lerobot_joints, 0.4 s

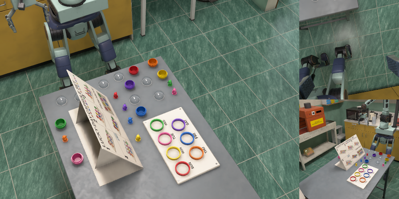R joints 23 -4 -30 127 -2 56 -51, 222 -260 1088, 0 0 -100, 0 -100 0, 138. Torso joints 399. Base. Camera 1607 -400 2160, -55 30 -78, 48 88 0
{"j1.pos": 22.6, "j2.pos": -3.7, "j3.pos": -29.9, "j4.pos": 127.1, "j5.pos": -2.2, "j6.pos": 56.1, "j7.pos": -51.2, "grip.pos": 100, "t1.pos": 398.6, "forward.pos": 0.0, "left.pos": 0.0, "turn_left.pos": 0.0}

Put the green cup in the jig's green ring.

{"j1.pos": 22.6, "j2.pos": -3.7, "j3.pos": -29.9, "j4.pos": 127.1, "j5.pos": -2.2, "j6.pos": 56.1, "j7.pos": -51.1, "grip.pos": 100, "t1.pos": 398.6, "forward.pos": 20.3, "left.pos": -67.6, "turn_left.pos": -0.6}
